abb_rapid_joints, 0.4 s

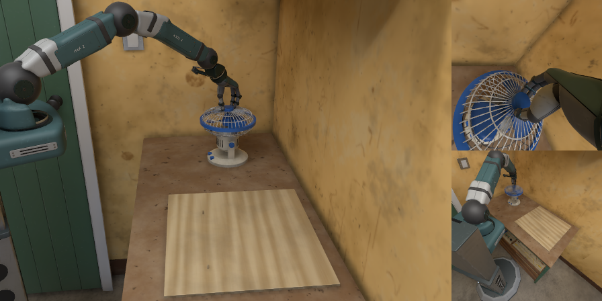R joints -9 60 62 20 0, 794 133 231, 0 0 -100, 99 16 0, 36, tips 15 21 124, 24 72 125, 7 72 125. Torso joints 778. Base. Camera -33 -1189 777, 47 77 -43, 85 -52 1
MoveAbsJ [-9.1,60.1,62.5,20.5,0.0], vmax, fine, tool0;
g_MoveTo 36.2;
Set_thumb [14.9,20.9,124.3];
Set_index [23.9,72.0,125.5];
Set_middle [6.8,72.1,125.4];
Set_torso [777.9];
Set_base [0.0,0.0,0.0];

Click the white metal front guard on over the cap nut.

MoveAbsJ [-9.1,61.8,61.5,19.9,0.0], vmax, fine, tool0;
g_MoveTo 21.3;
Set_thumb [17.8,48.7,116.2];
Set_index [21.8,56.9,121.5];
Set_middle [6.4,58.8,121.2];
Set_base [-0.1,0.0,0.0];
